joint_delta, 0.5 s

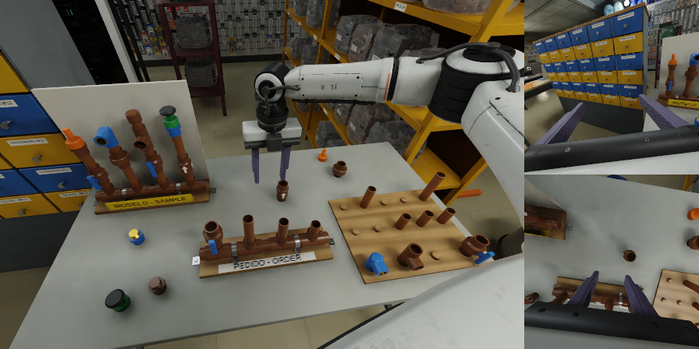R joints 94 38 -104 82 -85 79 58, 534 -228 164, 0 1 -100, -26 -96 -1, 61. L joints -38 21 40 133 -141 29 1, 416 485 243, 96 20 -21, 20 -98 0, 128. Torso joints 395. Base. Head -24 45. Camera 144 -33 607, 65 -29 -71, -41 -91 0

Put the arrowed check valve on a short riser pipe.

R438508487375490446373500 L500499499499500498499500 B500500500 E501500
